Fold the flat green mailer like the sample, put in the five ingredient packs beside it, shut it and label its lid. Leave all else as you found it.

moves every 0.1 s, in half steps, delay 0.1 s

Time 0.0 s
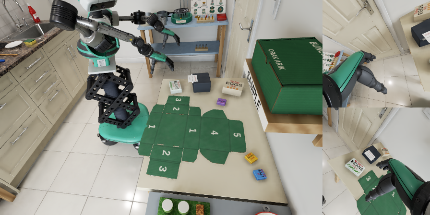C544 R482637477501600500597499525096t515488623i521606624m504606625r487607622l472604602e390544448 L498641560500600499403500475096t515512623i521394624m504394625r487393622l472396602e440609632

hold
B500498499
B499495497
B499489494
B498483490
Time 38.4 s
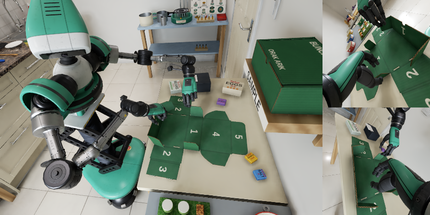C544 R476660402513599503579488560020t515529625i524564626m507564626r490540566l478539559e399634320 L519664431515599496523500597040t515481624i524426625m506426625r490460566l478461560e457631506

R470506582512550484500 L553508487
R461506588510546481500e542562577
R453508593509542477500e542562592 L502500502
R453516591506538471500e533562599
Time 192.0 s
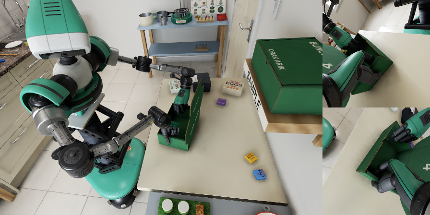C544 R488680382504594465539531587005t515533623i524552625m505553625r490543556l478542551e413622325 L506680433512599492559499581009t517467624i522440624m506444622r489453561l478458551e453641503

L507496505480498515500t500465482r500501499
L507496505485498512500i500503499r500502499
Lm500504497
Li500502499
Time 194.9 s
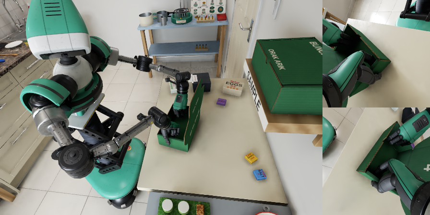C544 R488680382504593465539531587005t515532623i523552625m506553624r490543556l478542551e413622325 L506684433526595514553474581016t516467624i523435626m506437625r490459567l478461560e454640504

Lt502478491i498514495m500514495r500500497l501499498
Lt504470485i497521493m499518493l501499497
Lr500500497
Rt507534484i498488495 L500496500498502502500t502478491i499511497m499509496r500500497l501500498
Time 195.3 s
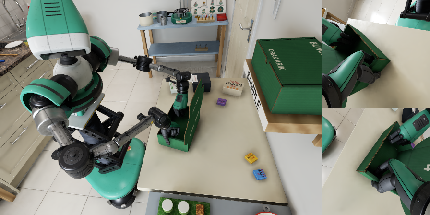C544 R488680382503593465539531586005t515532623i523552625m506553624r490543556l478542551e413622325 L507684433526596514553474581005t516462623i522440624m506443624r490459564l479460557e453640504

L502496500495502505500t502481492i500508497m500507497l500500498
L502494502491500505500t502477490i499510496m500508496r500500497l500500498
L502492504489500507500t503474487i499512495m500509495r500500497l500500498
L503490506487502508500t503470485i498513495m499510495r500500497l500499498
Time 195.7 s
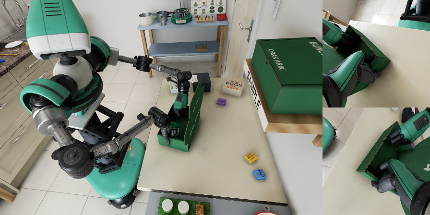C544 R488680382504593465539531586005t515532623i524552625m506553624r490543556l478542551e413622325 L507684433523597509554479581005t516463623i523441624m506445623r490458563l479460555e453640504

L503490506487502508500r500500497l500499498
L503490506485500510500r500500497l500499498
L504488503485500510500r500500497
L504488503489498507500t502469484i499510496m501507496r500500498l500499498
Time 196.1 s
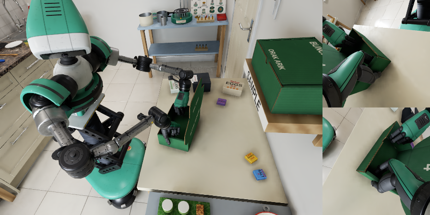C544 R488680382504594465539531587005t515533623i524552625m506553624r490543556l478542551e413622325 L507683433518598502557488581004t517464624i522443624m505447623r489455562l478459553e453640504

L502490504r500500498
Lt501468483m500506497
hold
Lt500472487i499508497m499505498
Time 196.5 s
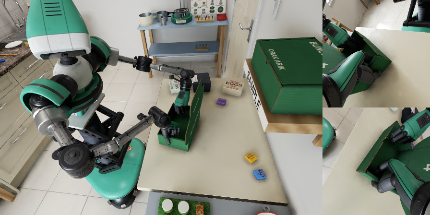C544 R488680382504594465539531587005t515532623i524552625m506553624r490543556l478542551e413622325 L507683433516599500558491581003t518463624i522443624m506447623r489453562l478457551e453640504

L504496501502498498500t498478490i500505498m500502499r500501499
L504496501509496493500t498482492i500504498m500501499
L504496500509494491500t497485494i500503499m500500499
L502496500507494493500t497488495m500501500
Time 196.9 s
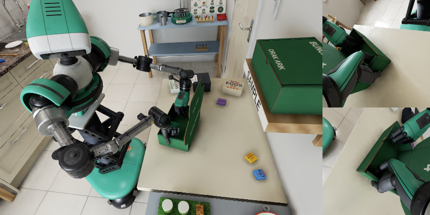C544 R488680382504594465539531587005t515532623i524552625m506553624r490543556l478542551e413622325 L508683433521598506556483581005t517462623i523440624m506444623r489453562l478458551e453640504

L502492502502492498500t497489496i500503499m500501500
L502486502494490501500t497491497r500501498
L502484502490488501500
L502484504488486503500i500502500m500501500r500501499
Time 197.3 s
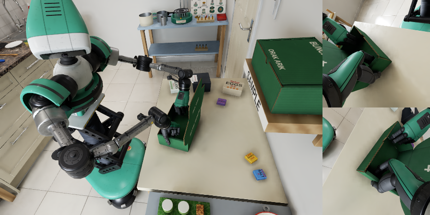C544 R488680382504594465539531587006t516532623i524552625m506553624r490543556l478542551e413622325 L508681433521598506550484585006t516464624i523441624m506444624r489453562l478458551e453640505

L504484503485486506500t497490496i500500501m500499500
L504484503479484507500t498490496i500501500m500501499
L504486503475482507500t501489496
L505486505473484507500
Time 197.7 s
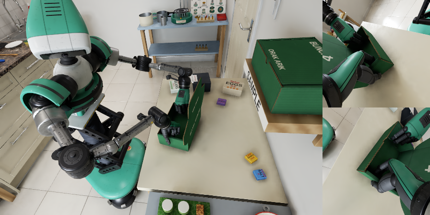C544 R488680383505594466539530587006t516532623i524553625m506553624r490543556l478542551e413622325 L508680432516599497543496590010t515469625i523443624m506445623r489451564l478458551e451642508

L507488505479488507500t501486496
hold
hold
hold
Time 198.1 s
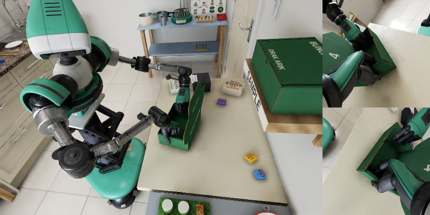C544 R488680382504593465539531586005t516533623i524553625m506553624r490543556l478542551e413622325 L508679432515598491539503592008t516467624i523443624m506445623r489452563l478458551e450644509

Lt500493499m500504499
Lt501493498i499502499m500507498r500501499
Lt502485495i499507498m499511496r500502499l501501501
L498500500t502480492i498509497m499512494
Li499508497r500501498
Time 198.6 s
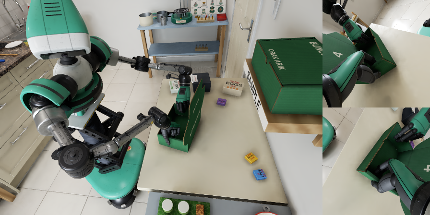C544 R488680382504593464539531586005t516533623i524553625m506553624r490543556l478542551e413622325 L508679433514598489538505592004t515463624i523444624m506443624r489455560l478459552e449644510

Lt503478491i499509497m499513493l500499499
L500500500
Lt503476490m499514492r500501498
Lt503479492i498508497m500513494
hold
L500502500m499513493r500501498
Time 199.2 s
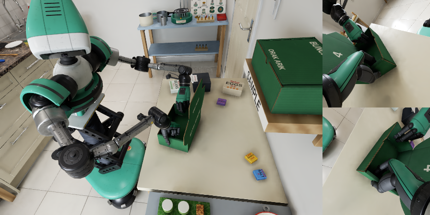C544 R488680382504593464539531586005t516533623i524553625m506553624r490543556l478542551e413622325 L508679433514598488538505592004t515463624i523444624m507444624r489456558l478458551e449644510

L500508500t503476490i498509496m498515492
L498514500t504473488i498511495m498516491
L500520500t505470486i498512495m499517490
L500524500t505470485m499518490
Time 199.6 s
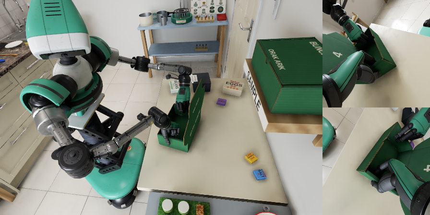C544 R488680382504593464540531586005t516533623i524553625m506553624r490543556l478542551e413622325 L508679433514598488538506592004t515463624i522444624m506444624r489457556l478458550e449644510

L498530502m496517490
L498534502t504468484m498514493
hold
hold
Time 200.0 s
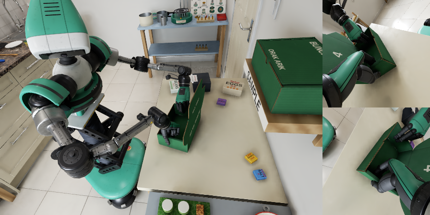C544 R488680382504593464540531586005t516533623i524553625m506553624r490543556l478542551e413622325 L508679433515598488538506592003t515463623i522445624m508444624r489457556l478458550e449644510

Lt504471487i499511496m496513494
Lt502486495i499505498m498506497
L500534500t500501500i499500500m501500500
Lt500501500i499499500m502499500
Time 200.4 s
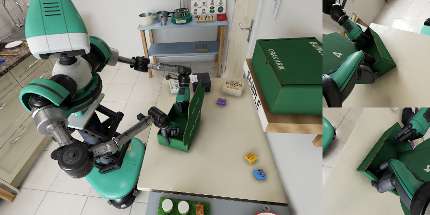C544 R488680382504593464540531586005t516533623i524553625m506553624r490543556l478542551e413622325 L508679433515598488538506592004t514463623i523444624m507444624r489457556l478458550e449644510

Lt500501500i500498500m501498500
Lt500500499i500497500m501497500
Lt500501499i500495500m501496500
L501528506t501503500i501495501m500495501r500502507l500501501
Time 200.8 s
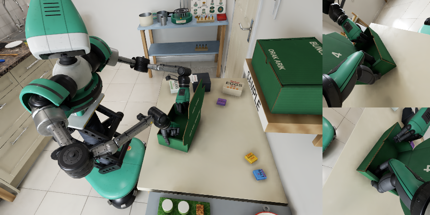C544 R488680382504593464540531586005t516533623i524553625m506553624r490543556l478542551e413622325 L508680432516598487538506592011t514467624i522442624m509441624r489457554l478458550e449645510

Lt501504500m498496501r501502507l501502505
Lt501503501i501497501m498497501r501502513l501502504
Lt500501501m498498501r501501513l501502506
Ll500500503
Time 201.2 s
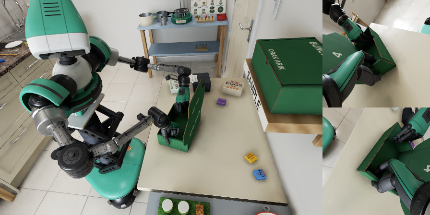C544 R488680382504593464540531586005t516533623i524553625m506553624r490543556l478542551e413622325 L508680432516598487538506592019t515471624i523438625m508437625r490459557l478460554e448645510

Lr499500511l500500503
Li500499501r499500511
Lr499499511l501500502
Rt505534484i496487494 Lr500498512
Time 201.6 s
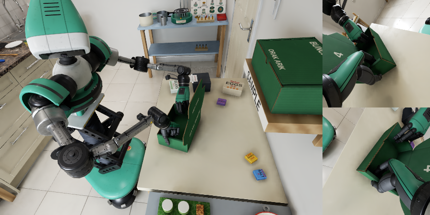C544 R487680382504593464540531586005t516533623i524553625m506553624r490543556l478542551e413622325 L508679433517598486538507592020t515471625i523436625m507436625r490462562l478460558e448645511

hold
Lr499496512l500501501
hold
Lr499495511
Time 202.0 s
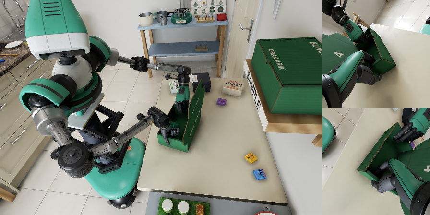C544 R487680382504593464540532586005t515533623i523553625m506553624r490543556l478542551e413622325 L508679433517597485538507592020t515471625i523436626m507436625r491462564l479461559e448645511

L499534494r499494511
L499528494r499494512
L499520494e507492493
L500512496
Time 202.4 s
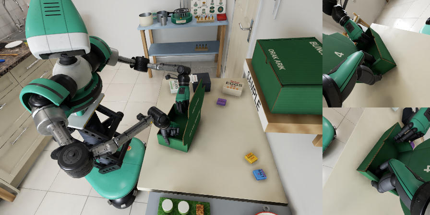C544 R487680382504593464539532586005t515533623i523553625m506553624r490543556l478542551e413622325 L508679433516598486537507592020t515471625i523436626m507436625r490459567l478461560e449644511

L500504498r500496509
L500504498r500498507
L500506496r500499504
hold
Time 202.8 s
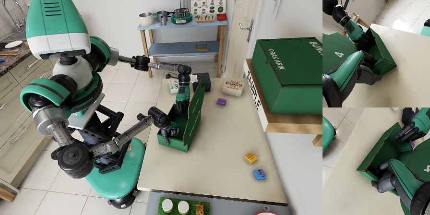C544 R487680382504593464539532586005t515533623i523553625m506553624r490543556l478542551e413622325 L508678433515598487538506592020t515471625i523436626m507436625r490457572l478461560e449643511

Lr500500502
Rt504531487i498489496m499484491 Lr500501501
Rt502515495i499495498m500492496 L500504498t500505500i500494500m500494500
Rt500499500i500500499m499500500 L500498500t500511500i500489500m500489500r500501500
R501504496i500501500m500501500 L500484500t500516500i500485500m500485500r500501500
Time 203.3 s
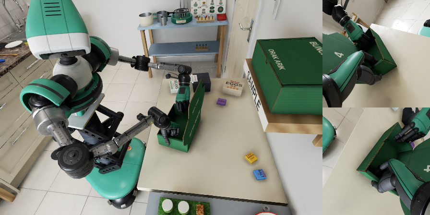C544 R488680382504593464539532586006t516532623i523553625m506553624r490543556l478542551e413622325 L508678433514598488538506592026t515473625i523432626m507432626r490459572l478461560e450643510

Rt500499500i500502500m500502500 L502468500t500518500i500483500m500483500r500502498
R500502498t500499499i500502500m500503500 L502446500t500518500i500483500m500483500r500502496
R500500498t500497500i500504500m500504500 L500426500500498500500t500518499i500483499m500483499
R500490500t500491500i501514500m500514500r500498504l501498503 L497424510500490500500t500514499i500487499m500486499
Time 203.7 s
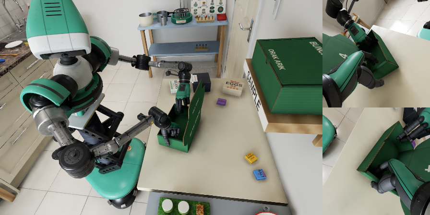C544 R488681381503593463540533586011t515529623i523556625m506556624r490543556l478542551e414622325 L508669433514598488538505592069t515495625i523411626m507411626r490461569l478461560e452639511

R500480500t500487501i500520500m500518501l500499503 L497438523498480500500i500492500r500500498
R500458502t500484501i500520500m500520501r500498507l501498506 L493462539496466502500t500504500i500496500
R500436500t500484501i500517501m500518501r500500504l500499503 L491484556497452504500r500499499
R497424494502502500500t500490500r500500504l501498503e499468492 L488498568495442505500r500499499
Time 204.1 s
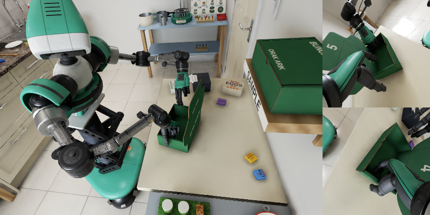C544 R488676381503593462540534586043t515517624i523575625m506574625r490541560l478540554e414621325 L508658437515598489524507597092t515507624i524400626m507400625r490461567l478461560e450638517

R494426487504506501500t500497500i500505500l501499503e490468487 L487504572495438505500
R488440465508514501500r500500502e473478475 L487506572495436505500
R481456444514522500500r500500502e453488464 L489508572494436503500
R474474423520528499500e430494454 L489508572495436505500
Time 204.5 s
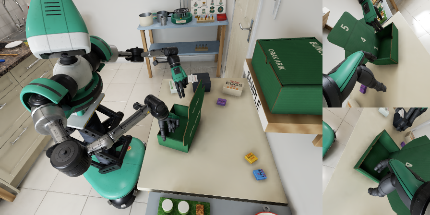C544 R486660376500594467546529584062t515508624i523585625m506585625r490541565l479539559e408614320 L505658455516598493473511596092t515507624i524399625m507400625r490460566l478461560e433637539

R470484409524534499500r500499501e413494452 L489506572495436505500
R474492403524536499500 L487506572495436505500
R482498404524536501500 L487508574495434505500
R498498407520532499500 L491506574495434505500
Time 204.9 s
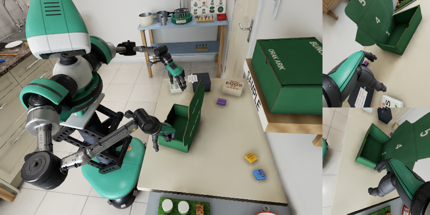C544 R480657357495599484566515574062t515508625i523585625m506585625r490540566l479539559e390613311 L503660471516599496432513572092t515507624i524399625m507400625r490460566l478461560e420627552

R515500411516528496500 L491508574495436505500
R534504415511524495500 L489508574495436505500
R550508419509520495500 L489506574495434505500
R557510426505518495500 L491506570497438504500
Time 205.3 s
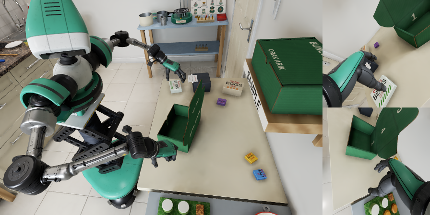C544 R483657341496600496578506562062t515508625i523585625m506585625r490540566l479539559e386613310 L501661485514599499408513537092t515507624i524399625m507400625r490460566l478461560e414615557

R556508432503516494500 L492504564497444504500
R542504452501510494500 L494504547497458504500
R525502473500506496500 L496502529498474502500
R513500488 L498500514500488500500
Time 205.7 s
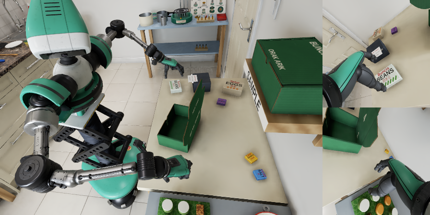C544 R495659327499600501585500553062t515508625i523585625m506585625r490540566l479539559e393616312 L499662498511599500401511496092t515507624i524399625m507400625r490460566l478461560e411600559

L499500504500496500500
R500500500
R498500500500500500500
hold
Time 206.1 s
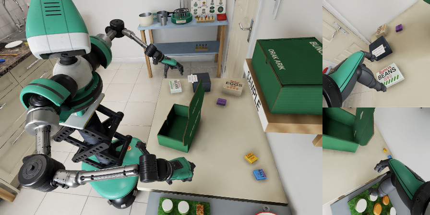C544 R496659326500600500585500552062t515508625i523585625m506585625r490540566l479539559e393616312 L499662499511599501401511493092t515507624i524399625m507400625r490460566l478461560e411600559

hold
L498500500
hold
L498498500
hold
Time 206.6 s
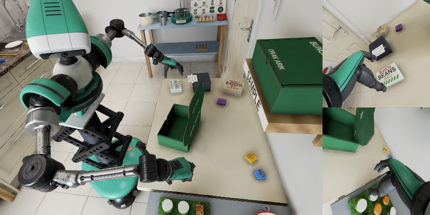C544 R496659326499600501586500552062t515508625i523585625m506585625r490540566l479539559e393616312 L499662499511599501401511493092t515507624i524399625m507400625r490460566l478461560e411600559

hold
L502544504
L507586507
L509598505
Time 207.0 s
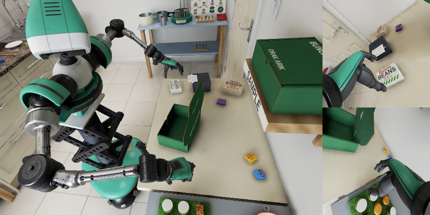C544 R496659326500600501586500552062t515508625i523585625m506585625r490540566l479539559e393616312 L499668500511599501401511493092t515507624i524399625m507400625r490460566l478461560e412606559

L508582503
L504562501
L502542502
L500522500
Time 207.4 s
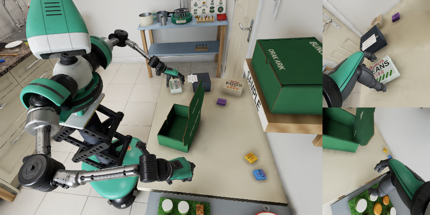C544 R496659326499600500585500552062t515508625i523585625m506585625r490540566l479539559e393616312 L501684501510599501401511493092t515507624i524399625m507400625r490460566l478461560e412619557

hold
hold
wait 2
Lt500497500i500503500m500504501
Lt500495500i500505500m500506501
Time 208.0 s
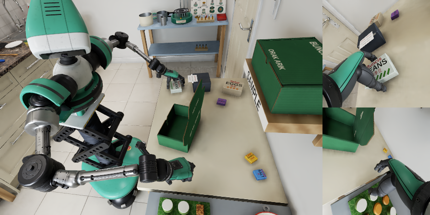C544 R496659326499600500586500552062t515508625i523585625m506585625r490540566l479539559e393616312 L501686501511599501401511493092t515507624i524400625m507400625r490460566l478461560e412620557

Lt500495500m500506500
Lt500496500i500504500m500505500
Lt500495500i500505500m500505500
Lt500495500m500505500
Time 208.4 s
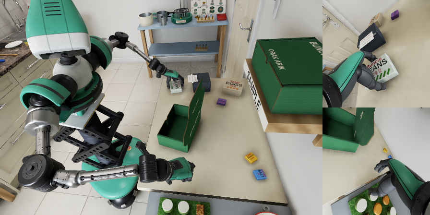C544 R496659326499600500585500552062t515508625i523585625m506585625r490540566l479539559e393616312 L501686501511599501401511493079t515501624i523406625m507407625r490460566l478461560e412620557

Lt500495500i500504500m500505500
Lt501500500i500505500m499500500
hold
Lt500497500i501500500m500501500
L500500500t500490500i500502500m500504499r500500498l501499499
Lt500484500i500505500m500507499r500500497l501500497
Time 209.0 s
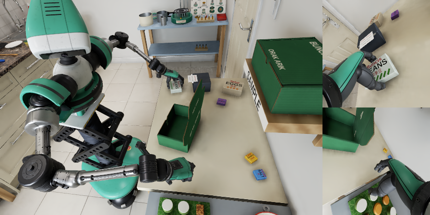C544 R496659326499600500585500552062t515508625i523585625m506585625r490540566l479539559e393616312 L501686501511599501401511493072t515498624i524410625m506411625r490460566l479461559e412620557

Lt500484500i499507500m500508499r500500497l501500497
Lt500483500i499508500m500509499r500500497l501500497
Li499508500r500500497
Lr500500497l500500498
Lr500500497l500500498
hold
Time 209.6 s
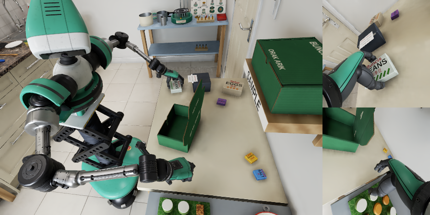C544 R496659326499600500586500552062t515508625i523585625m506585625r490540566l479539559e393616312 L501686501510599501401511492070t515496624i523412625m506412625r490460560l479461554e412620557

Lr500499497l500499498
hold
L500498500
L500486500t501484500r500499499l500499499
L500470500
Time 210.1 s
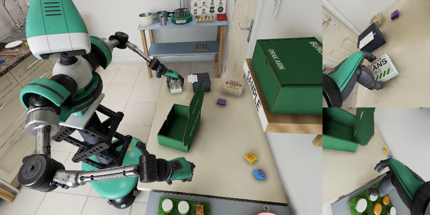C544 R496659326499600500586500552062t515508625i523585625m506585625r490540566l479539559e393616312 L501686501510599501401510492070t515496624i523412625m506412625r490459558l479460552e412619557

L500436500
L500410498r499499499l500499499
L500404486500508500500
L498418470500516502500
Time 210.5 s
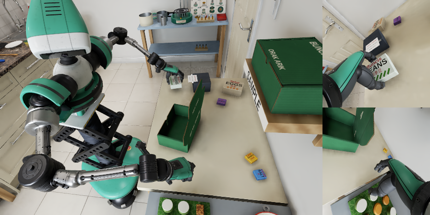C544 R496659326499600500585500552062t515508625i523585625m506585625r490540566l479539559e393616312 L501672500511599501401511493070t515496624i523412625m506412625r490458557l478458551e412608559

L499446444500532502500
L498474418498546500500e518576486
Re500492498 L500492401498554500500e531594474
L498498391500558500500e542592463
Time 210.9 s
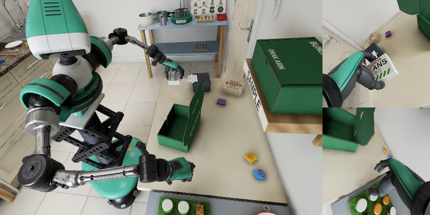C544 R496659326499600500585500552062t515508625i523585625m506585625r490540566l479539559e393615312 L500662486510599498402510519070t515496624i523412625m506412625r490458556l478458551e416621556

L498498387500562500500
L496498390500562500500
L496500392498560498500
L498500391498560498500
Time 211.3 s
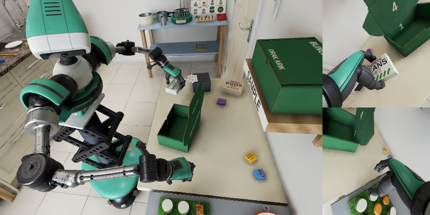C544 R496659326499600500586500552062t515508625i523585625m506585625r490540566l479539559e393614312 L500662462508600494421510560070t515496624i523412625m506412625r490458556l478458551e427636544

L498500391498560500500
L498498391500560500500
L496498392500560500500
L496498392500560500500
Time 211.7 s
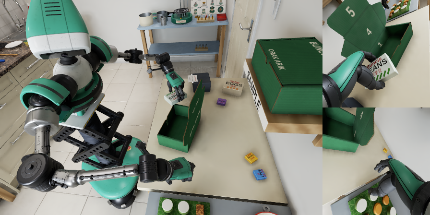C544 R496659326499600500586500552062t515508625i523585625m506585625r490540566l479539559e393614312 L499662439504600491455510589070t515496624i523412625m506412625r490458556l478458551e441643526

L498500391498558500500
L498498391498558498500
L498498391498560498500
L499498393500560498500
